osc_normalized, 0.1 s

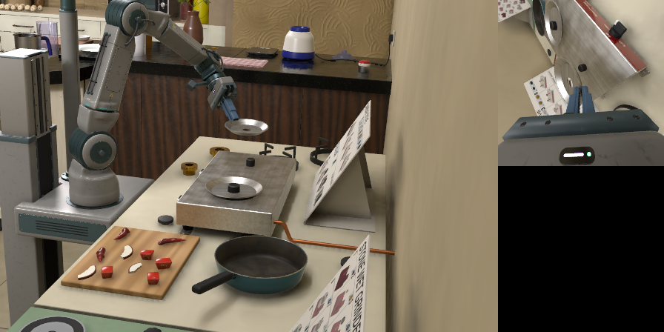R 416 242 201, 56 -53 -64, -45 45 -77, 4. Base. Camera 862 -1668 719, -19 93 -32, 98 22 4

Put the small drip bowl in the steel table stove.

[0.053, -0.066, -0.029, 0.002, 0.003, -0.033, 0.99, 0.000, 0.000, 0.000]
